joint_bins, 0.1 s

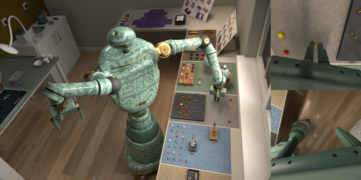R joints 118 -14 68 91 -1 154 27, 362 -448 585, 0 0 -100, 0 -100 0, 110. L joints 38 84 -86 89 95 -45 -34, 260 557 41, 0 1 -100, -80 -60 0, 12. Torso joints 407. Base. Camera 1184 -343 1397, -70 21 -68, 43 89 -16

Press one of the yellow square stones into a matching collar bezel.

128 128 128 128 128 128 128 255 128 130 129 148 109 121 161 0 128 128 128 128
